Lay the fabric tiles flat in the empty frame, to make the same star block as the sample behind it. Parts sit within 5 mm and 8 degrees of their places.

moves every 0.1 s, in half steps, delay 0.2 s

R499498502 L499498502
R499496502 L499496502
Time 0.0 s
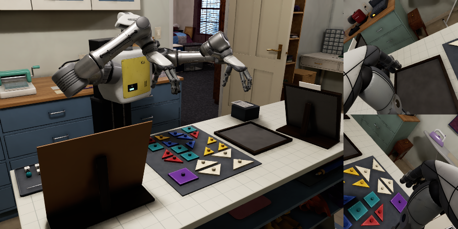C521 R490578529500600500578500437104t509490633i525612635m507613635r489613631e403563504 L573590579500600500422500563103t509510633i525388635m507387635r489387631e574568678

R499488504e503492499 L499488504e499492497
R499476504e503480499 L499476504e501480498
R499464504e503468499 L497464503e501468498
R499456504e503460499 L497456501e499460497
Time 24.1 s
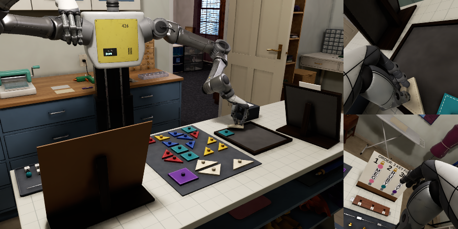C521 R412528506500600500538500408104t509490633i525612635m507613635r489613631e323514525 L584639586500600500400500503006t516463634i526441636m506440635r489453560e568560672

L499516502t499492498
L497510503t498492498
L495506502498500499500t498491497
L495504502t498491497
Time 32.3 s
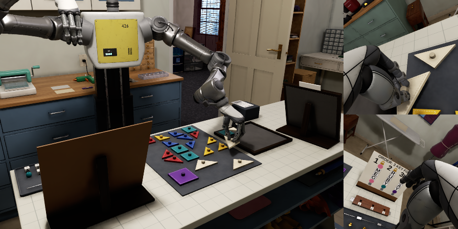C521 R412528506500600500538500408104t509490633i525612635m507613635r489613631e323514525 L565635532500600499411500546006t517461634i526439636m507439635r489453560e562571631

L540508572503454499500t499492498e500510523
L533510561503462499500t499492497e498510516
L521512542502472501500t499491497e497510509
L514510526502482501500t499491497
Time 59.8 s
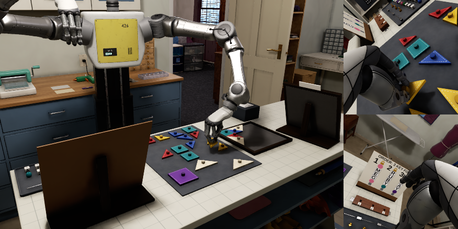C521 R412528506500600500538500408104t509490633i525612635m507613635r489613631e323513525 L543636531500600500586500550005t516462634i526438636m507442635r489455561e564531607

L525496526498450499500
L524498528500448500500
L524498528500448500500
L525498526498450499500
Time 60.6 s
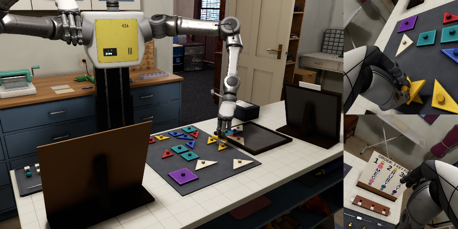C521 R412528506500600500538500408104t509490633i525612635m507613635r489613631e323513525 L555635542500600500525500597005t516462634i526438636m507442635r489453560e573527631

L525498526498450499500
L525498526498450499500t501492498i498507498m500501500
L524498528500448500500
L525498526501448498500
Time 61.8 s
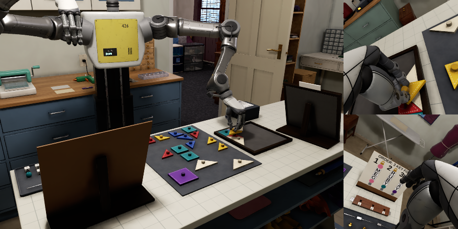C521 R412528506500600500538500408104t509490633i525612635m507613635r489613631e323513525 L572635559500600499420500560006t516462634i526438636m507442635r489453560e575531643

L525502526501448498500e496508475
L523504525500450500500
L521504523500452500500
L520506520503456499500
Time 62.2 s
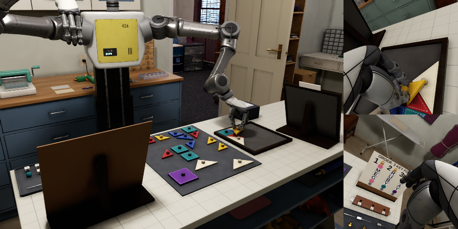C521 R412528506500600500538500408104t509490633i525612635m507613635r489613631e323513525 L578636565500600500403500525006t516462634i526438636m507442635r489453560e574533641

L517506517503466499500
L510506512500478500500
L504502506500486500500
L501500503
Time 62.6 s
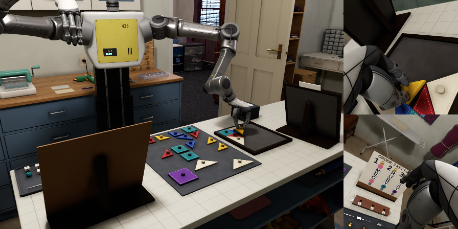C521 R412528506500600500538500408104t509490633i525612635m507613635r489613631e323513525 L582637569500600500400500493006t516462634i526438636m507442635r489453560e574535639

L499498502
hold
hold
L499510504501496498500
L499522504501492498500
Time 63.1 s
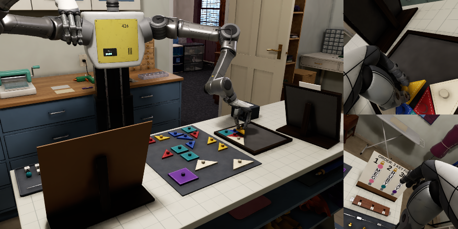C521 R412528506500600500538500408104t509490633i525612635m507613635r489613631e323513525 L583638570500600500401500487006t516462634i526438636m507442635r489453560e574536638

L497524501500494500500
L497518501
L495510502
L493506502e498500489
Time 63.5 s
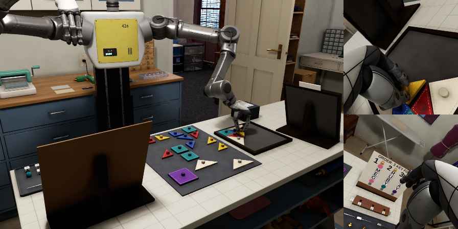C521 R412528506500600500538500408104t509490633i525612635m507613635r489613631e323513525 L583642570500600500401500483006t516462634i526438636m507442635r489453560e573539636

L493504502e498500489
L496502501
hold
hold
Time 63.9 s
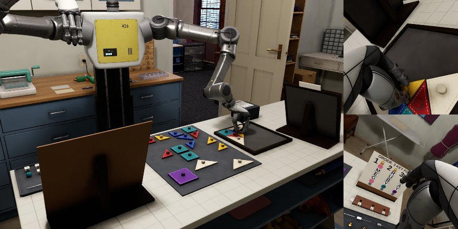C521 R412528506500600500538500408104t509490633i525612635m507613635r489613631e323514525 L582644570500600500401500483006t516462634i526438636m507442635r489453560e573539635

L497500501t500496499i499504499m500501500
L497498501t500499500i500500501m500501500
Lt500501500i500499500m500499500
hold
Lt500501500i500499499m500498500
L497498501t500501500i500499500m500498500
L499494502t499505500i499495500m500494500
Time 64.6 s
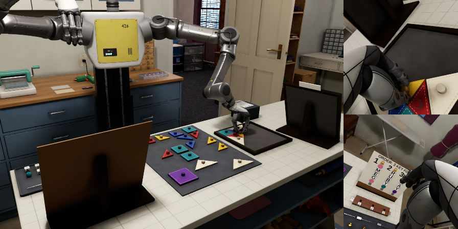C521 R412528506500600500538500408104t509490633i525612635m507613635r489613631e323514525 L582644570500600500401500483008t516464634i526437636m507441635r489453560e573540635

L499488502t499508500i500490499m500487500r500502505
L499480502t499506500i500492499m500489500
L496472499t500502500i500497500m500494500r500501506
L486472491500506500500r500501506
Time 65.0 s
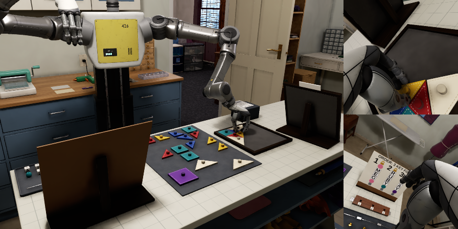C521 R412528506500600500538500408104t509490633i525612635m507613635r489613631e323514525 L582643570500600500401500483022t515469635i525430636m507432635r489454563e573539635

L472476479500514500500m500501500r500501505
L451482461500524500500r500502504
L429488444500534500500i500500499r500501502e490506458
L413494430500544500500e486508446
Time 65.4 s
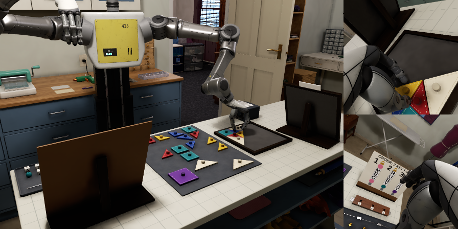C521 R412528506500600500538500408104t509490633i525612635m507613635r489613631e323514525 L578637567500600500400500490024t515470634i525429636m507429635r489456570e573537636

L403496422500550500500e482514440
L397498420500552500500e478520439
L397498420497552501500e475522440
L398498418497552501500e472518437
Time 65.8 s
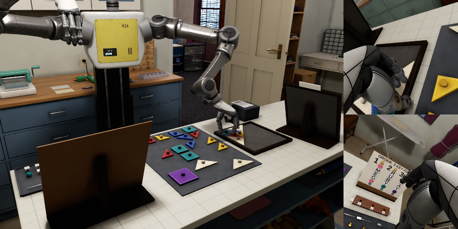C521 R412528506500600500538500408104t509490633i525612635m507613635r489613631e323513525 L559636551500600501403500524024t515470634i525429635m507429635r489457571e570538625

L400498419499552502500e467516433
L398500418499552502500e463512431
L401502421497550501500e459514432
L413506430497544501500e462514441
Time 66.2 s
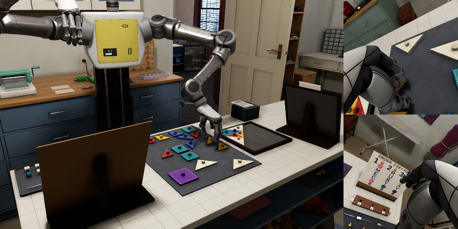C521 R412528506500600500538500408104t509490633i525612635m507613635r489613631e323513525 L537637533500600501420500560024t515470634i525429635m507429635r489457571e564542612

L428512442499538502500e465514451
L449514460499528502500
L468512476497516501500
L486508491
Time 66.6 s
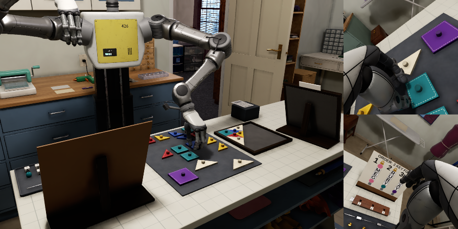C521 R411528506500600500538500408104t509490633i525612635m507613635r489613631e323514525 L518639518500600501442499582024t515470634i525429635m507429635r489457571e556544599

hold
hold
L501498503500500500500
hold
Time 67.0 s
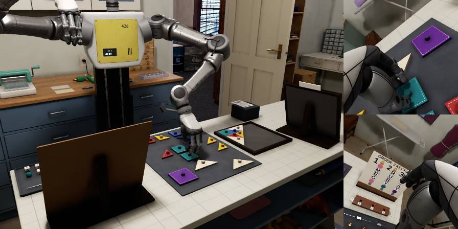C521 R411528506500600500538500408104t509490633i525612635m507613635r489613631e323513525 L516640516500600500446500584024t515470634i525429635m507429635r489457571e554546596

L501502503t500497500m500502500
L503512503t501494500i500504500m500505500
L504522501
L504520501t501495500m500505500
L501512503t501495500i500504500m500505500
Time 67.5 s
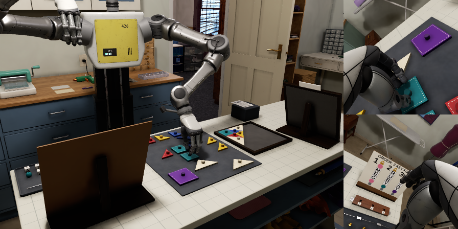C521 R411528506500600500538500408104t509490633i525612635m507613635r489613631e323513525 L516642516500600500446500584020t516467635i525430635m507431635r489457571e554547596

Lt501495500i500504500m500505500
L499500502t501495500i500504500m500505500
Lt500499500i500499500m500505500
L499502502t500497499i500501500m500501499
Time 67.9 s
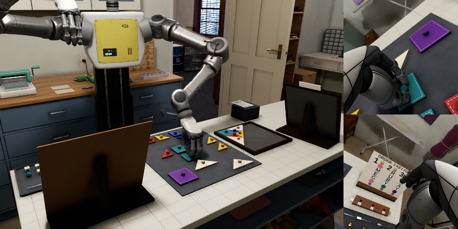C521 R412528506500600500538500408104t509490633i525612635m507613635r489613631e323513525 L516645516500600500446500584009t516462635i525435635m507438635r489457571e553550596

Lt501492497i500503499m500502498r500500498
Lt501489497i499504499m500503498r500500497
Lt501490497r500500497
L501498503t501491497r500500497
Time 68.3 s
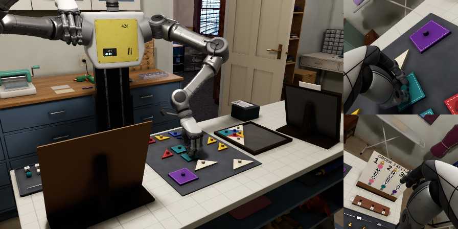C521 R412528506500600500538500408104t509490633i525612635m507613635r489613631e323513525 L516645516500600500446500584007t517460634i526435635m507439635r489457570e553550596

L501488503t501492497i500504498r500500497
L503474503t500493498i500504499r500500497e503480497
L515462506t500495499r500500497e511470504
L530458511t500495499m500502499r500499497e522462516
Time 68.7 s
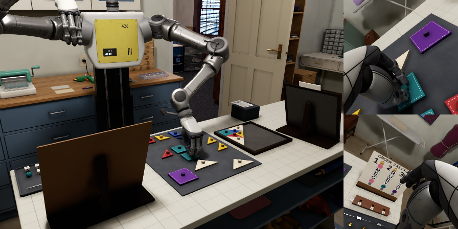C521 R412528506500600500538500408104t509490633i525612635m507613635r489613631e323514525 L516644516500600500446500584006t517459634i526435635m507439635r489456566e553549597

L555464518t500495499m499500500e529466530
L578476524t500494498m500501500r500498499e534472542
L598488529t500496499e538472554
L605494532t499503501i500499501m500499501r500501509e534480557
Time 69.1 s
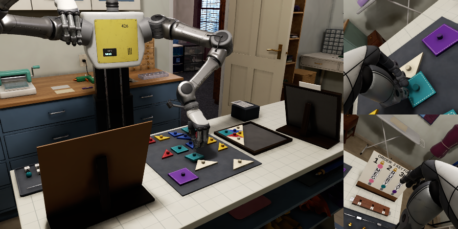C521 R411528506500600500538500408104t509490633i525612635m507613635r489613631e323513525 L525636518500600500446500584000t518455633i525439635m506442634r489456563e558542600

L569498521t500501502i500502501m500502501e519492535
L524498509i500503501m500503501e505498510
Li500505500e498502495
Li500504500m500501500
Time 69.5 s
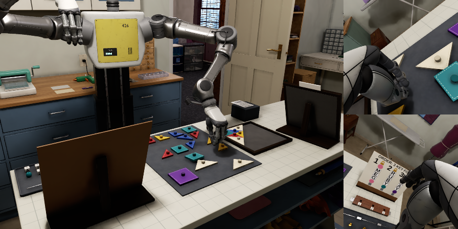C521 R412527506500600500538500408104t509490633i525612635m507613635r489613631e323513525 L543635523500600500446500584000t518455634i525439636m507442635r489456571e565537611

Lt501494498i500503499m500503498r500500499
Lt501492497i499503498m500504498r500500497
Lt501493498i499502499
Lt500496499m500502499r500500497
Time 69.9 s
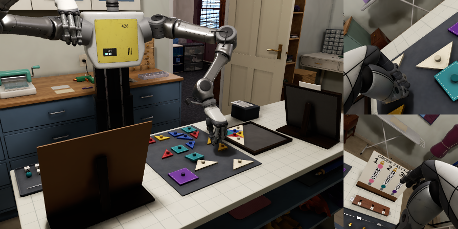C521 R412528506500600500538500408104t509490633i525612635m507613635r489613631e323513525 L542635523500600500446500584000t518454635i526443636m507445635r489456571e565537612

L490492498496502499500t500499500i500500499m500499500r500500499
L477484494493504495500t499507500i500494500m500492500r500500501
L454484487492506493500t498514500i501489500m500486500r500500503
L433490480492510493500t498515500i500489500m500486500
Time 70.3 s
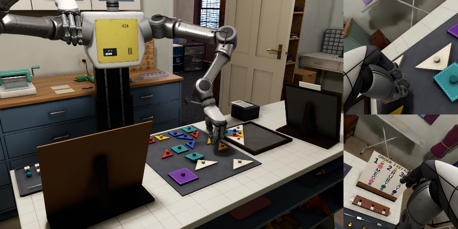C521 R412528506500600500538500408104t509490633i525612635m507613635r489613631e323513525 L541634522501600498447502585000t518454635i525442635m507444635r489456568e565537612

L424504476492512493500e472524455
L424516476492512493500
L439522482492508493500
L459522489492506493500
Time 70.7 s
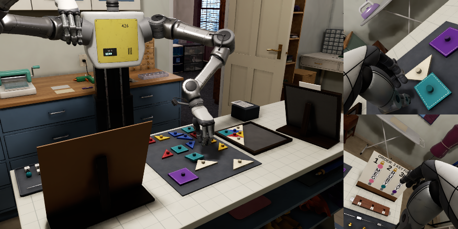C521 R412528506500600500538500408104t509490633i525612635m507613635r489613631e323513525 L527634517506599492454510588022t515468634i525430635m507430635r489456571e562541606

L480512497
L493504502
L499500502498500499500
hold
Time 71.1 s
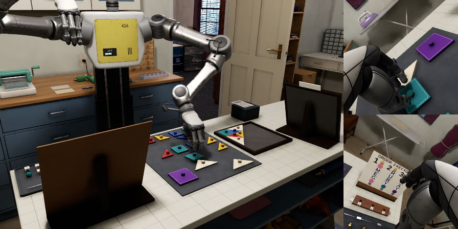C521 R412528506500600500538500408104t509490633i525612635m507613635r489613631e323513525 L520638515510599488458515589023t515469634i525430635m507429635r489456571e557548601

hold
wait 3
L503498503
hold
hold
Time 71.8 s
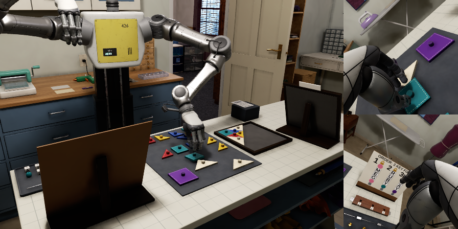C521 R412528506500600500538500408104t509490633i525612635m507613635r489613631e323513525 L520638515510599487458516589023t515469634i525430635m507429635r489456571e557548601

L501518498t500498500i500499500
L502536494t501495500i500503500m500504500e485522488
L503532497t501494500m500505500
L502516501t501495500
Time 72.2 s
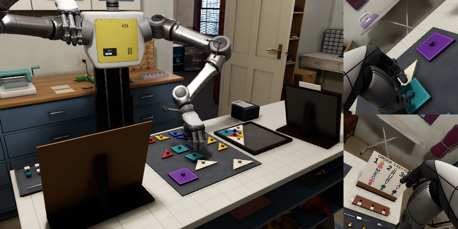C521 R411528506500600500538500408104t509490633i525612635m507613635r489613631e323513525 L520639514510599487458516589023t515469634i525430635m507429635r489456571e557549601

Lt501495500i500504500m500505500
Lt501496500m500505500
Lt501495500i500504500m500505500
Lt500497500i500504500m500505500
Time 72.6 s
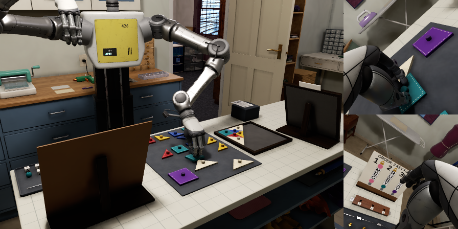C521 R412528506500600500538500408104t509490633i525612635m507613635r489613631e323513525 L521644514510599487458516589013t516463635i525433635m507434635r489456571e555552600

Lt500498499i499500500m499501499
Lt501493497i499501499m499502498r500500499
L499500502t501490497i499502499m499503498r500500497
L499496502t501491497
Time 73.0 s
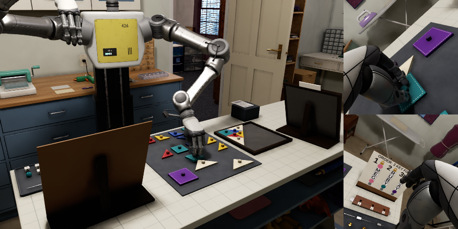C521 R411528506500600500538500408104t509490633i525612635m507613635r489613631e323513525 L521644514510599487458516589008t517461635i525436635m507438635r489456571e555552600

L499486502t500492498i500504499r500500497
L499474502t500493498i500505498r500500497
L499464502t500493498r500500497
L503462503502500501500t500493498m500503499r500500497
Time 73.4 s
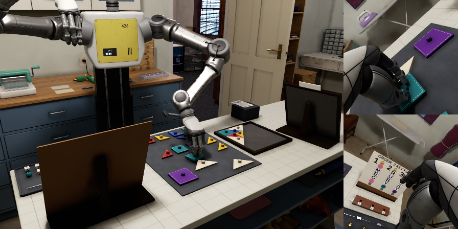C521 R412528506500600500538500408104t509490633i525612635m507613635r489613631e323513525 L521642514510599487458516589006t517459634i526435635m506438635r489456567e555551600

L519472507505500504500t500496498i499503499m500502499r500499497
L538482512508500507500t499496498e519462513
L565490522512502509500t499495498
L590492529512502509500t499494499r500499499
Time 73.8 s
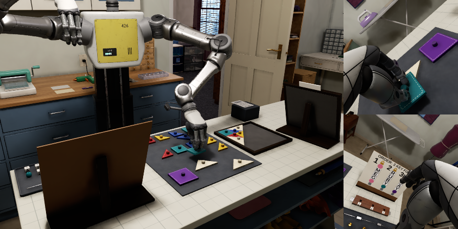C521 R411528506500600500538500408104t509490633i525612635m507613635r489613631e323513525 L523636514508599490457513590006t517460634i526435635m506439635r489456563e558546602

L612496537511502510500t499493498i499504499e535462555
L625498542509504510500t499493498e532460557
L631496544t499493498i499505499r500499499e528472553
L628498545502502501500t499493498r500499498e523480553
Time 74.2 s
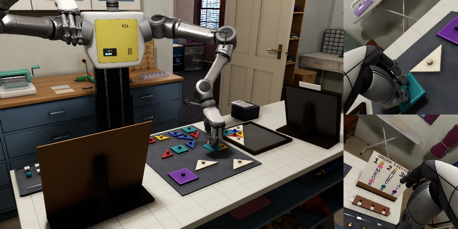C521 R412528506500600500538500408104t509490633i525612635m507613635r489613631e323513525 L544635521501600498458502591006t517459634i526435635m506439635r489454562e565538611

L628500545t499493498e518486545
L627502544500502500500t499493497
L611504539t499493497
L593506532t499493498
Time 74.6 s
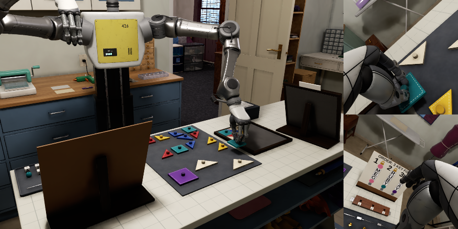C521 R412528506500600500538500408104t509490633i525612635m507613635r489613631e323514525 L572635531500600500460500592006t517459634i525435635m506439635r489453560e570532623

L564510523t499493498
L539510514t499493498
L517504506501502498500t498493498
Lt498496499i499504499m501501500
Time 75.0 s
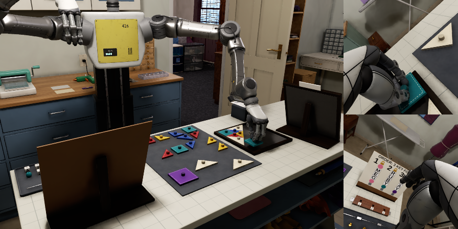C521 R412528506500600500538500408104t509490633i525612635m507613635r489613631e323514525 L590638536499600500461500592006t517459634i525435635m506439635r489453560e572532629

Lt498496499r500501501
Lt498495499r500501502
Lt498495499
Lt498495499
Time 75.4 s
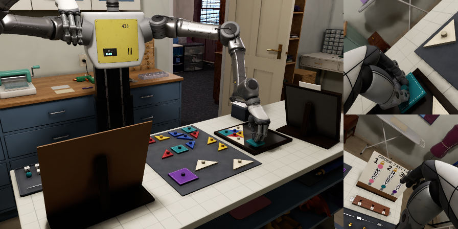C521 R412528506500600500538500408104t509490633i525612635m507613635r489613631e323513525 L592638537500600500462500592006t517460634i525436635m507439635r489454561e572533629

Lt498495498
L495498502t498494498
Lt498494498
L497498501t498494498
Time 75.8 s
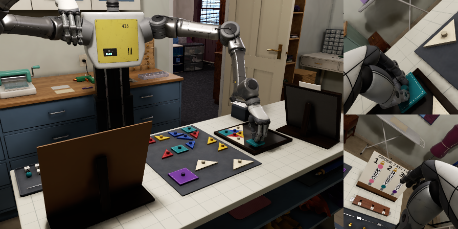C521 R412528506500600500538500408104t509490633i525612635m507613635r489613631e323513525 L592638537500600500462500592006t517460634i525436635m507439635r489454562e572533629

Lt498494498
Lt498494498
L497504503500498500500t498494498
L494516504500494500500t498494498i499505498
L494522504500494500500t498494498r500500499
L497520503498496499500t498493498
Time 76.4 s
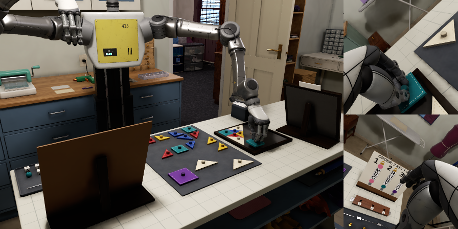C521 R412528506500600500538500408104t509490633i525612635m507613635r489613631e323513525 L591639537500600500461500592006t517460634i525435635m507439635r489454562e572533629

L497516501t498493498
L494508498t497493498
L492504497t497493498
L494502498t497493498r500499500
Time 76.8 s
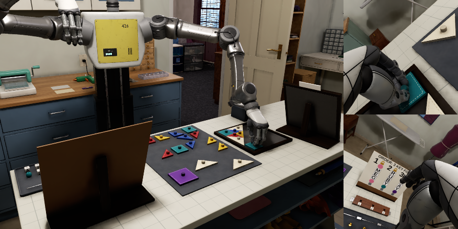C521 R412528506500600500538500408104t509490633i525612635m507613635r489613631e323514525 L591643537500600500458500591006t517460634i525436635m507439635r489454561e572538630

Lt497493498
Lt497492497m500502499
Lt497492497r500500499
Lt497493498
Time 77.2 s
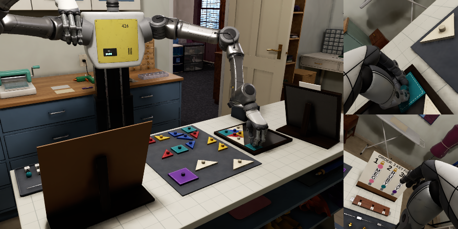C521 R412528506500600500538500408104t509490633i525612635m507613635r489613631e323513525 L590644537500600500458500591006t517460634i525436635m507439635r489454561e571539629

Lt497493498
Lt499496499i500502499m500501500
Lt500500499i500499500m500500501r500500501
L496498501t500501500m500499500
hold
Lt500501500i500499500m500498499
Lt500501500i500498500m500498500
L497496501t499506500i500495500m500494500
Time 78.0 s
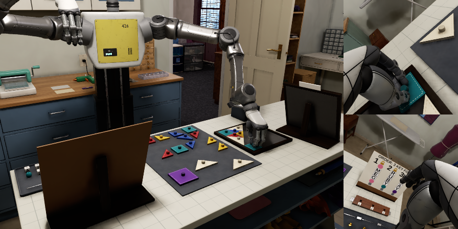C521 R412528506500600500538500408104t509490633i525612635m507613635r489613631e323514525 L590644536500600500458500591009t517461634i525435635m507438635r489454561e571539629

L499492502t499509500i500494500m500490500r500502504
L499484502m500491500r500501506
L499474502t499503500i500499500m500496500r500501506
L492470505500502500500m500500501r500501506
L477474511500506500500
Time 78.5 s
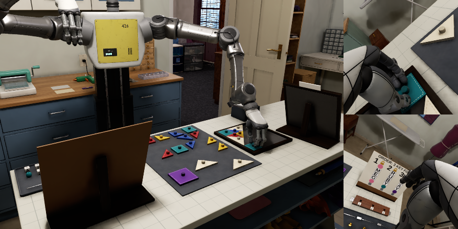C521 R412528506500600500538500408104t509490633i525612635m507613635r489613631e323513525 L590643536500600500458500591024t515469634i525429635m507429635r489455565e572538629

L454480520500510500500m500501500r500501503
L430486528502516501500e505482521
L410492537502522501500e505484521
L393494542499526502500
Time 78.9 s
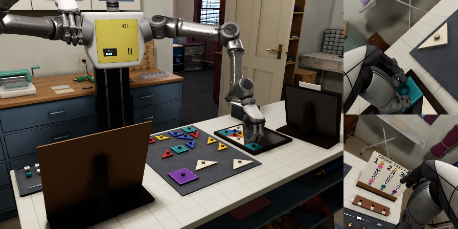C521 R412528506500600500538500408104t509490633i525612635m507613635r489613631e323513525 L585638538500600499462501592024t515470634i525429635m507429635r489456571e573534633

L385498547499528502500
L383500547500528500500
L383500547502528501500
L381500546501528503500e501504504
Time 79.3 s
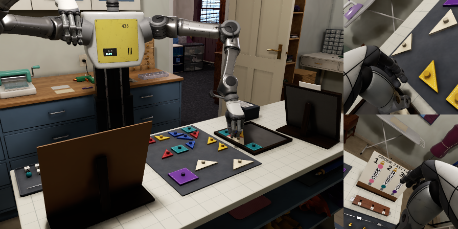C521 R412528506500600500538500408104t509490633i525612635m507613635r489613631e323513525 L563636547500600499479501598024t515469634i525429635m507429635r489456571e574532640

L384500545501528503500e499510497
L383500547501528503500e498512493
L382502548501528503500e497516486
L383502547500528500500
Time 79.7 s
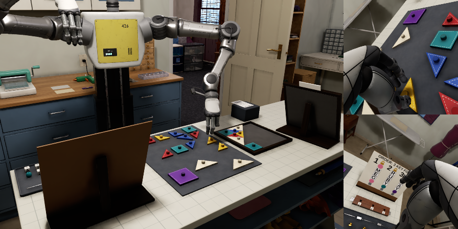C521 R412528506500600500538500408104t509490633i525612635m507613635r489613631e323514525 L538636556501600500500500600024t515469634i525429635m507429635r489456571e575533643

L392506544500528500500
L408512536501524503500
L428516529501518503500
L450514520500512500500
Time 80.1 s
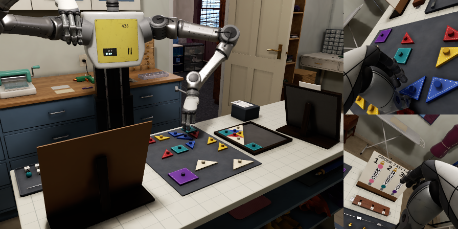C521 R412528506500600500538500408104t509490633i525612635m507613635r489613631e323513525 L513637566501600499521500598024t515469634i525429635m507429635r489456571e574538640

L474510512500506500500
L489504507
hold
hold
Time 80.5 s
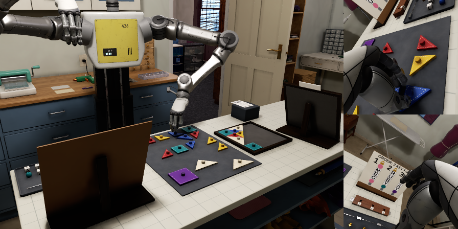C521 R412528506500600500538500408104t509490633i525612635m507613635r489613631e323513525 L502640571500600500530500595024t515469634i525429635m507429635r489456571e572544637

hold
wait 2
L502500501
hold
hold
